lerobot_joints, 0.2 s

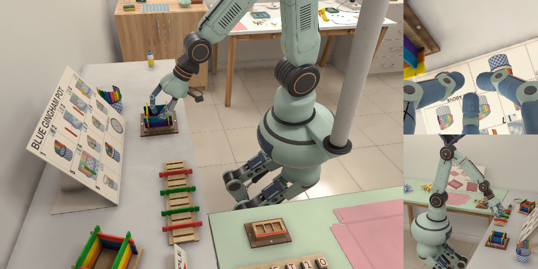R joints 0 -2 128 -1 11 -37, 451 3 157, 52 0 -85, 67 62 41, 15, tips 0 -16 147, 13 8 146, -13 8 146. Torso joints 191. Base. Camera 481 720 674, -18 -73 -66, -97 23 1
{"j1.pos": -0.4, "j2.pos": -1.5, "j3.pos": 128.4, "j4.pos": -1.4, "j5.pos": 11.1, "j6.pos": -36.9, "grip.pos": 11, "thumb_x.pos": 0.0, "thumb_y.pos": -16.0, "thumb_z.pos": 146.9, "index_x.pos": 13.2, "index_y.pos": 7.6, "index_z.pos": 146.2, "middle_x.pos": -13.2, "middle_y.pos": 7.8, "middle_z.pos": 146.4, "t1.pos": 191.3, "forward.pos": 0.0, "left.pos": 0.0, "turn_left.pos": 0.0}

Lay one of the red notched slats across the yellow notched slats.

{"j1.pos": -4.4, "j2.pos": -1.4, "j3.pos": 128.4, "j4.pos": -2.0, "j5.pos": 10.8, "j6.pos": -42.1, "grip.pos": 11, "thumb_x.pos": 0.0, "thumb_y.pos": -16.0, "thumb_z.pos": 146.9, "index_x.pos": 12.7, "index_y.pos": 8.0, "index_z.pos": 146.0, "middle_x.pos": -13.2, "middle_y.pos": 8.0, "middle_z.pos": 146.4, "t1.pos": 191.3, "forward.pos": -0.2, "left.pos": -0.1, "turn_left.pos": 0.0}
